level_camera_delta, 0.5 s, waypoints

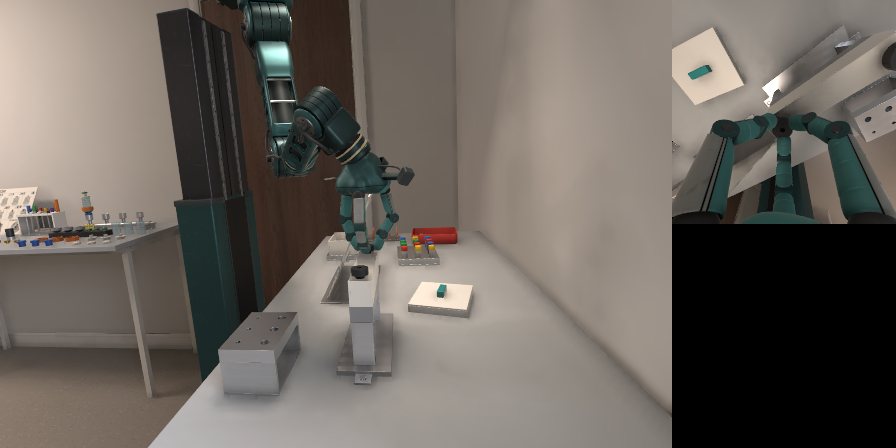R 44 159 660, 0 100 0, -97 0 -25, 19, tips 0 -19 152, 13 8 151, -17 10 153. Base. Camera 317, -1 18 98, 100 7 0

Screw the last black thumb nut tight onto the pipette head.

R499500499500571501483t500522487i478487484m526484482 B500500500
